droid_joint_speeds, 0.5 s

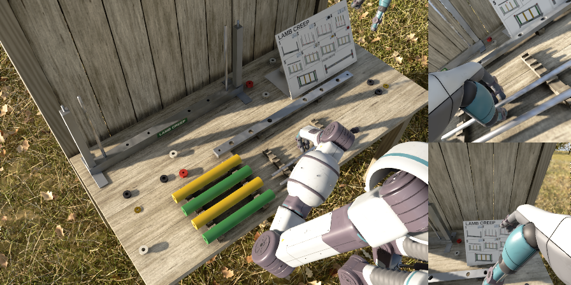R joints 129 86 -85 127 74 -66 79, 638 -362 432, 19 42 -89, 91 -42 0, 119, tips 21 -14 152, 30 130 154, 6 130 154. L joints 53 28 -62 129 3 -97 63, 515 -20 26, 0 0 -100, -100 7 0, 17, tips 22 -39 153, 33 -76 155, 9 -76 154. Torso joints 422. Base. Camera -1 826 1326, 49 -36 -80, -63 -78 -4

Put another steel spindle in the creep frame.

[0.00, 0.00, 0.00, 0.00, 0.00, 0.00, 0.00, 0.00, 0.000, 0.000, 0.000, 0.000, 0.000, 0.000, 0.000, 0.000, 0.000, 0.00, 0.00, 0.00, 0.00, 0.00, 0.00, 0.00, 0.95, 0.000, -0.006, 0.000, 0.000, 0.014, 0.000, 0.000, 0.007, 0.000, 0.000, 0.000, 0.000, 0.000]
